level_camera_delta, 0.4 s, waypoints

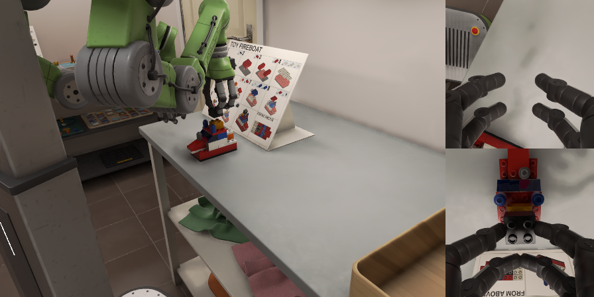R -28 333 955, 0 100 1, -52 -1 85, 25, tips 18 -20 146, 18 21 147, -18 5 141, -18 -5 141. L -185 393 1063, 0 100 0, 47 0 88, 30, tips 19 23 146, 18 -23 146, -18 -22 146, -18 23 146. Base. Camera 469, -3 44 90, 100 7 0

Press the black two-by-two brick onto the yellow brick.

R500511499499502500485t500526488i502462481m500482489r500519489 L500500500500500500499t499500500i500500500m500500500r500499500 B500500500
